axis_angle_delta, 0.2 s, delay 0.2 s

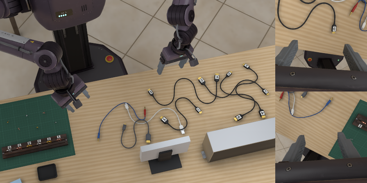R 495 -86 225, 3 25 -97, 36 -91 -22, 62. L 437 291 151, 4 -21 -98, 9 -97 21, 87. Camera 1206 -150 1686, -42 17 -89, 34 94 2

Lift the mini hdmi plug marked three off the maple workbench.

right position: -1.5 1.4 -0.6; rotation: 0.53 -0.33 0.78 17.7; gripper: 2.6
left position: -0.5 -6.5 -6.8; rotation: 0.63 0.21 0.75 4.7; gripper: 2.6
